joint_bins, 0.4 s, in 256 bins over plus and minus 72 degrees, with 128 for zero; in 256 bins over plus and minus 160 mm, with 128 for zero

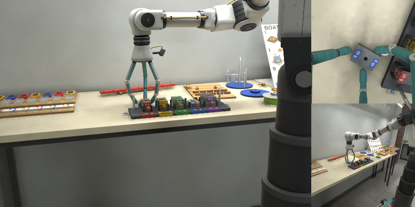R joints 37 53 -48 103 61 -91 -70, 531 -356 23, 0 1 -100, -30 95 1, 52, tips 0 -33 200, 28 16 200, -28 16 200. Torso joints 419. Base. Camera 25 737 342, 37 -89 -27, -92 -38 -3

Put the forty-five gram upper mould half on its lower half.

128 128 128 128 128 128 128 76 128 128 128 128 128 128 128 128 128 128 128 128 128
